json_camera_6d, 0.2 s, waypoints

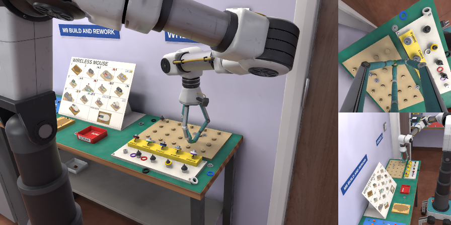R 84 96 993, 5 91 40, -100 4 4, 11, tips 0 -10 199, 10 6 199, -12 7 199. Camera 545, -5 -91 -40
{"arm": {"position": [0.084, 0.096, 0.993], "rotation": [-0.016, 0.404, -0.915, -0.999, 0.040, 0.036], "gripper": 0.011, "thumb": [0.000, -0.010, 0.199], "index": [0.010, 0.006, 0.199], "middle": [-0.012, 0.007, 0.199]}}

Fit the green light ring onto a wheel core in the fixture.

{"arm": {"position": [-0.017, 0.081, 0.964], "rotation": [-0.017, 0.401, -0.916, -0.999, 0.041, 0.036], "gripper": 0.000, "thumb": [0.000, -0.001, 0.196], "index": [-0.002, -0.001, 0.194], "middle": [0.001, -0.001, 0.194]}}
